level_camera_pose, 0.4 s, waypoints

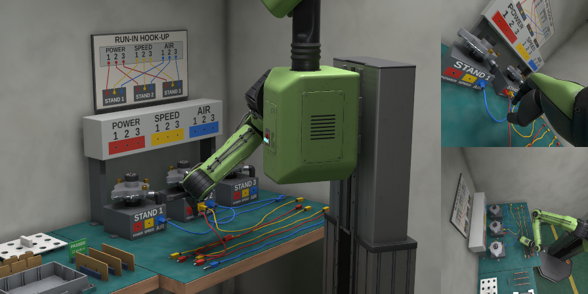R -83 624 2017, 7 87 48, -17 -46 87, 10, tips 14 29 125, 15 65 126, 7 44 74, -10 40 66. Base. Camera 733, 0 21 98, 100 1 0
R479656754507587548483454587010t500500500i500500500m500500500r500500500 B500500500

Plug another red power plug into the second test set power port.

R487658753533579551451468581010
